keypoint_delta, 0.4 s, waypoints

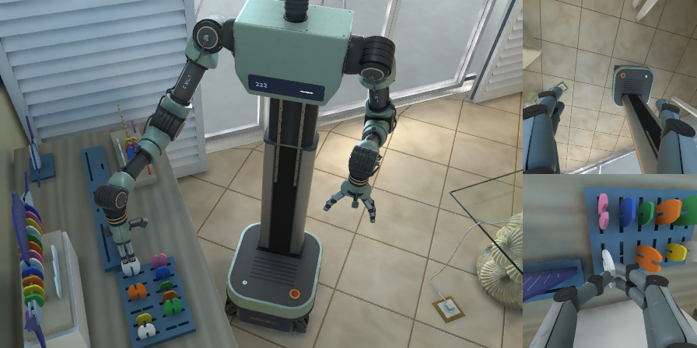R -386 1255 847, 7 98 -19, 36 -20 -91, 0, tips 0 -5 144, 12 12 147, -12 12 147. L 316 1156 962, 0 100 0, -97 0 23, 126, tips 0 75 145, 12 -74 147, -12 -74 147. Base. Camera 1375, 2 72 70, 100 -3 0

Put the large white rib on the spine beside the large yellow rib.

R431355548510499506522499514t500509496i500488495m500489495 L500500501499499499499500499 B500500500
